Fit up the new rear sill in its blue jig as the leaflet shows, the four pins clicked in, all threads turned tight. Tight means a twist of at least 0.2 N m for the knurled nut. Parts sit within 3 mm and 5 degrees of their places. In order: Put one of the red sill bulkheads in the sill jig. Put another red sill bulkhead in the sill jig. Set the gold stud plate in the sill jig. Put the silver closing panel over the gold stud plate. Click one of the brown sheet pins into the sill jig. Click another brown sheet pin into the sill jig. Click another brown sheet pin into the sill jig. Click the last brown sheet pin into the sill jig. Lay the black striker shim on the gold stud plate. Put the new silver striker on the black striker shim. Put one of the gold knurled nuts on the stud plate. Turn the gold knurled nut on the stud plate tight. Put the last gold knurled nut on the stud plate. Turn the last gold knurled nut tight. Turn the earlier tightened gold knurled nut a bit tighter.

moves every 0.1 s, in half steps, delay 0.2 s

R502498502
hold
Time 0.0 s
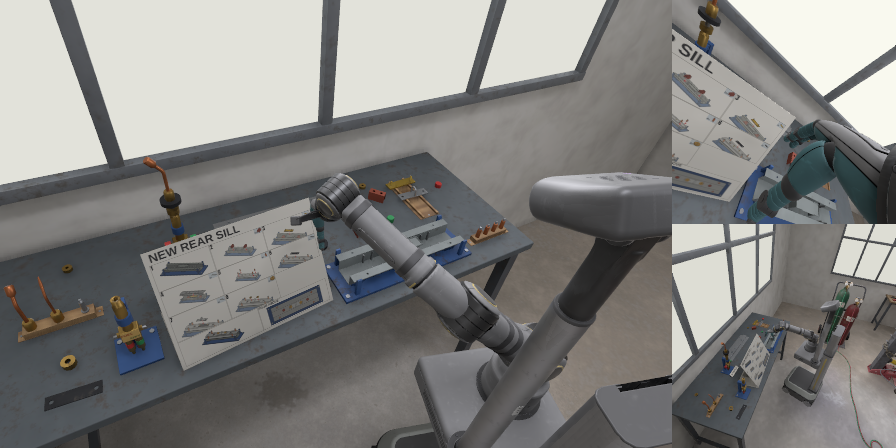C542 R502666423500600500482500598080t513490603i518589604m503590605e571652360

Re508494503
hold
R513502504500494500500e526476492
R531508509500484500500
R550518515500472500500
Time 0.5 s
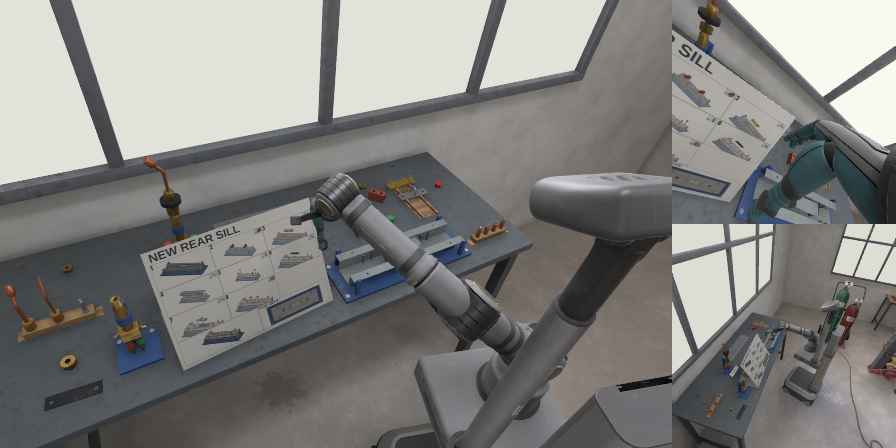C542 R502666423500600500482500598080t513490603i518589604m503590605e571652361

R566528519500462500500
R575538523500458500500
R579542526500456500500
R579544526500456500500
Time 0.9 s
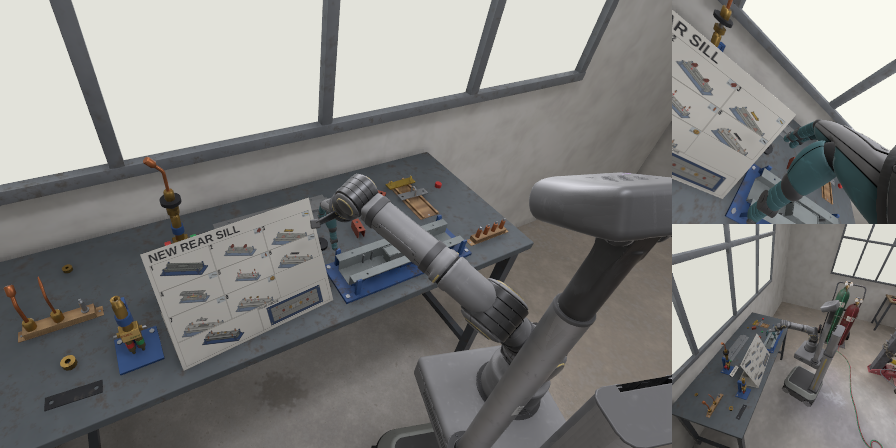C542 R510669425500600500467500595080t513490603i518589604m503590605e579645356

R579544526500456500500
R577544523500456500500
R577544523500456498500
R577546523498456498500
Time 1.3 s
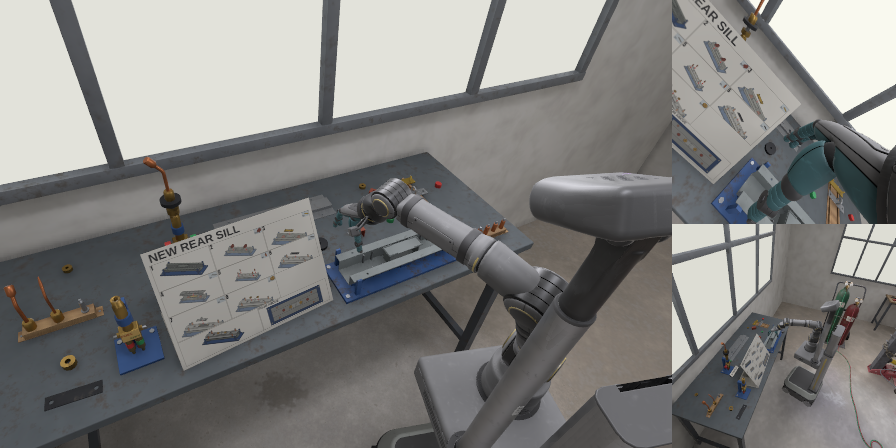C542 R522675429499600501445499584080t513490603i518589604m503590605e595636355

R577548525498456498500
R573544523498458500500
R569538522500462500500
R554526517500472500500
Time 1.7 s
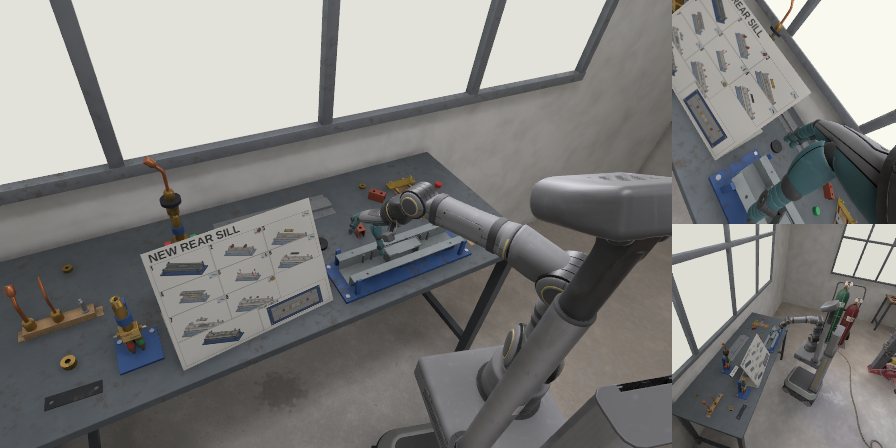C542 R534683433500600500427500568080t513490603i518589604m503590605e609631361

R532514512502482500500
hold
hold
hold
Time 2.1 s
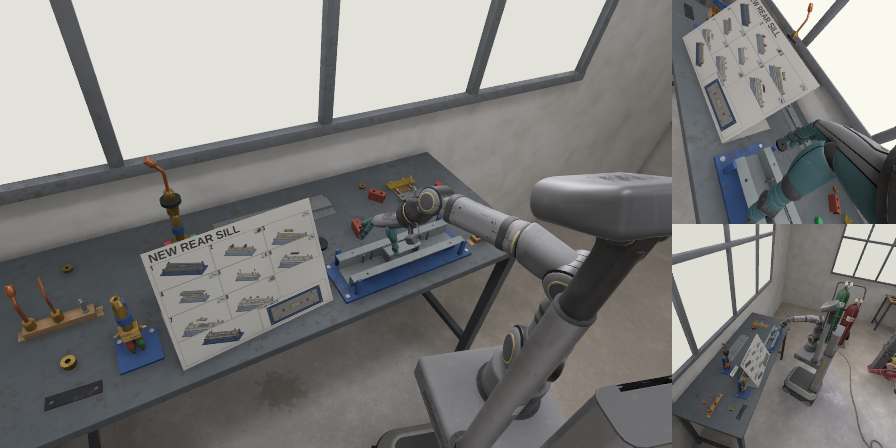C542 R542687435500600500417500556080t513490603i518589604m503590605e612630361

hold
hold
hold
R504500503
R504500503498500500500
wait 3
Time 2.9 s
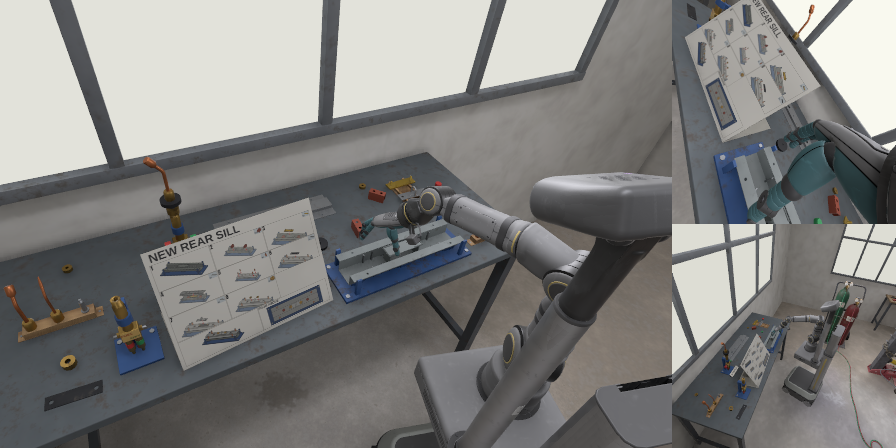C542 R542687435500600500417499555080t513490603i518589604m503590605e612630361

hold
hold
Ri501500500m501500500
Ri502500500
Rm502500500
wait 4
B501499501
B504494504
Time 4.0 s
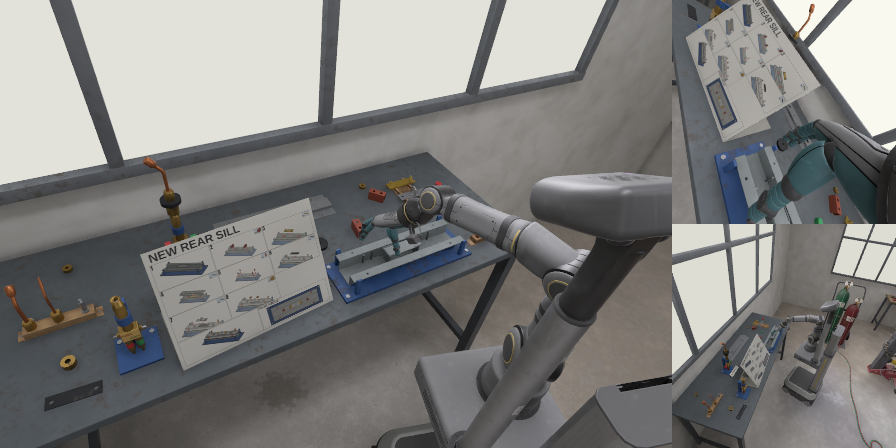C542 R542687435500600500417500555080t513490603i520589604m505590605e612630361

B511485511
B519475519
B527465526
B533458532
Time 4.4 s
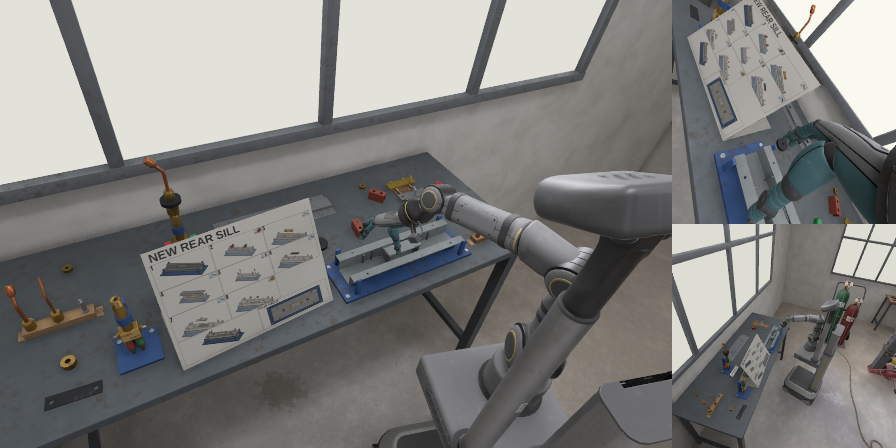C542 R543687437500600500416500554080t513490603i520589604m505590605e614630363

B538452537
B541448540
B543446541
B542447541
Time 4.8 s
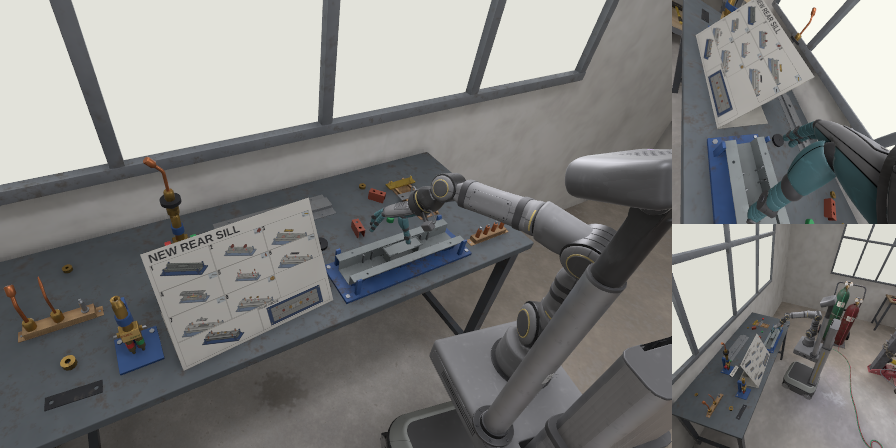C542 R551687446500600500411500545080t513490603i520589604m505590605e627630378

B540450539
B536454536
B531460531
B525468524
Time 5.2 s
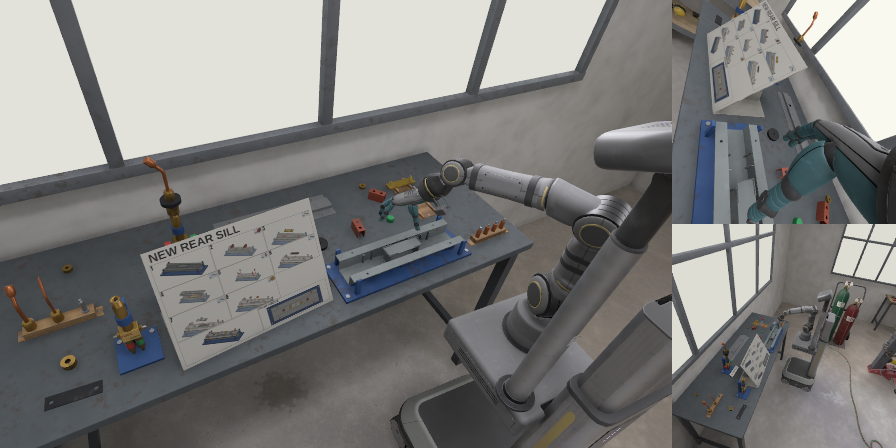C542 R558687459500600500406500535080t513490603i520589604m505590605e641630399

B517478517
B509488509
hold
R499498497
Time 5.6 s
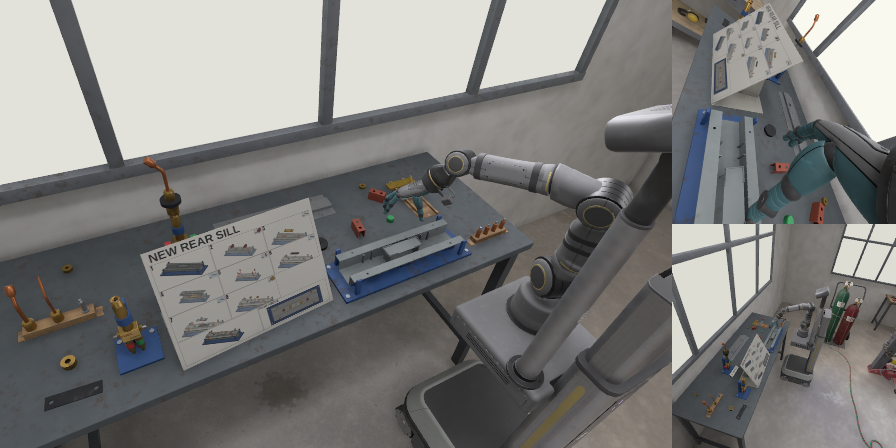C542 R561687466500600499404500529080t513490603i520589604m505590605e649630414

hold
hold
hold
hold
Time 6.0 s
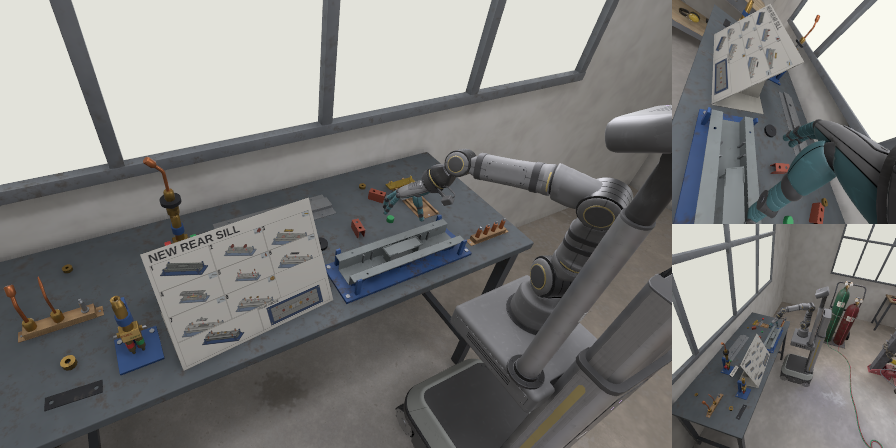C542 R561687466500600500404500529080t513490603i520589604m505590605e650630415

R487516521500490500500t500503501i500494501m500497500
R473534540500478500500t500508501i500488501m500491500
R457554563500466500500t500511501i500486501m500488500
R448562577500460500500t500512500i500488500m500488500
R443568583499456502500t500511500i500489500m500488500
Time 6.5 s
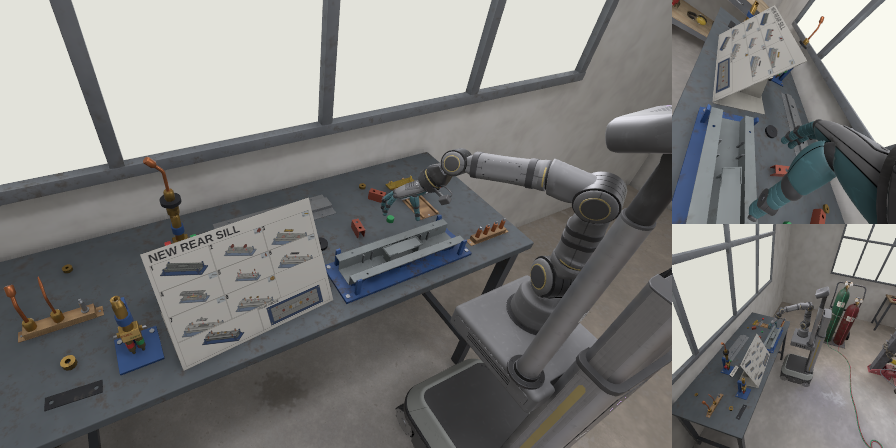C542 R559690469500600500403500523075t513494605i520580606m505584605e649630420

R441572587501454503500t500511500i500495500m500488500
R441576587501454503500t500506500i500496500m500495500
R442576585502454501500t500505500i500497500m500495500
R446572580500458500500t500500499i501500500m500499500
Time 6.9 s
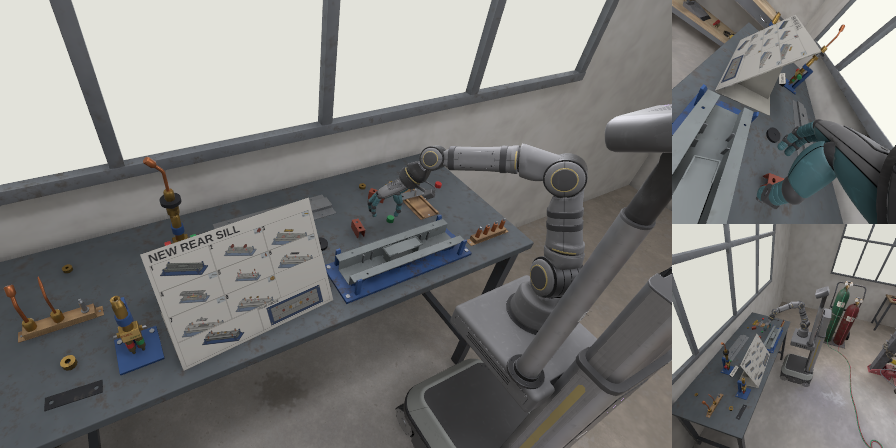C542 R550700482500600499400500498049t513508605i520569606m505570605e645635447

R450566573500462500500t500512499i500494499m500493499
R458558562500466500500t500501500i500499500m500498500
R466550550502472501500t500509499i499495499m500495499
R479544534502482501500t500498500i500501500m500501500
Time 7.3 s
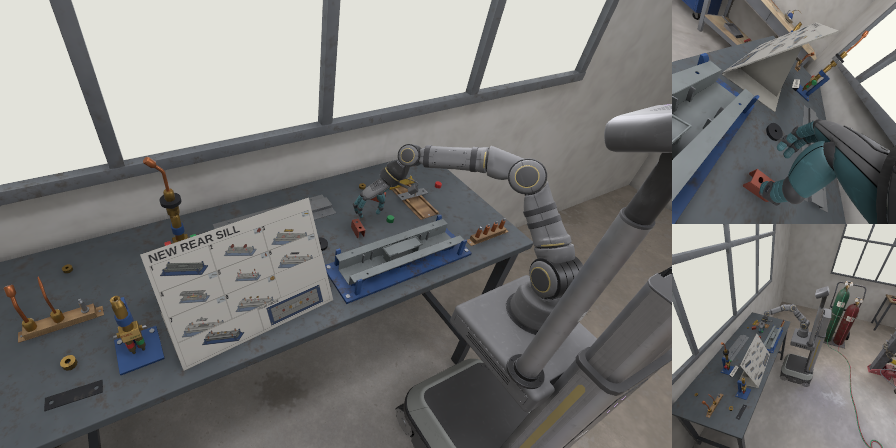C542 R541712494500600499403500475039t513514604i520565605m505565605e635651465

R490538520
R496524509t500496501
hold
hold
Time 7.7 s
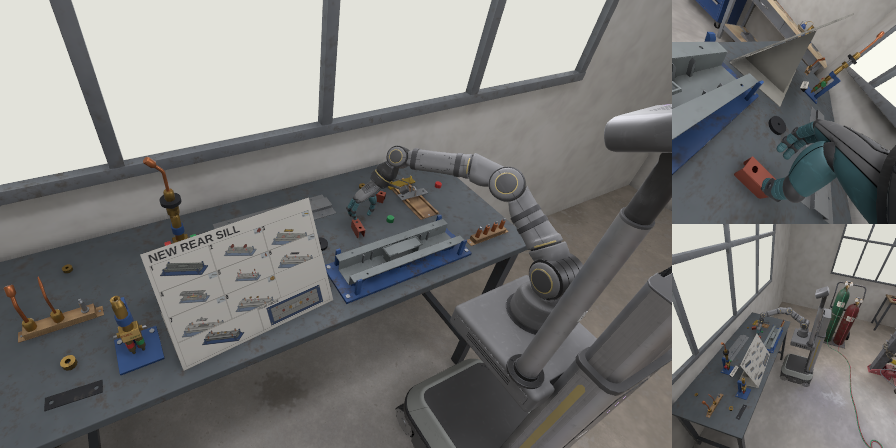C542 R537719499500600500406500465038t513514604i520565605m505565605e627662471

R502500501
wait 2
R499516502
R496534504
R493550505
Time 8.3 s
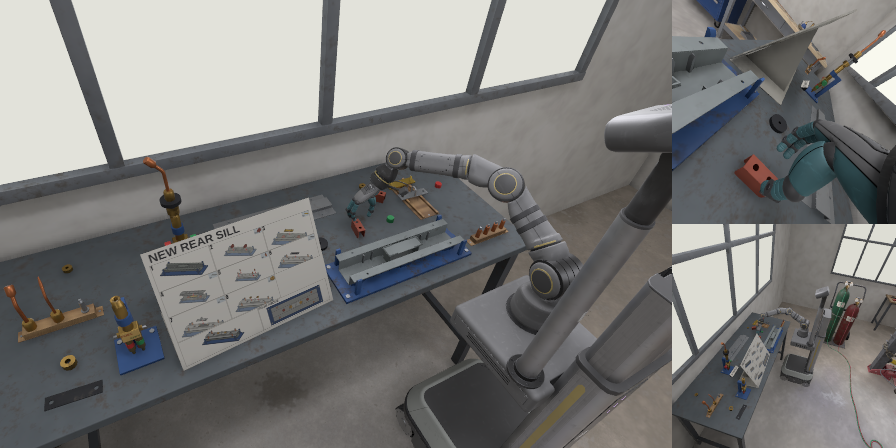C542 R537720500500600500406500465040t513513605i520565605m505565605e627663472

R493554505
R496548504
R499536502
R501522503
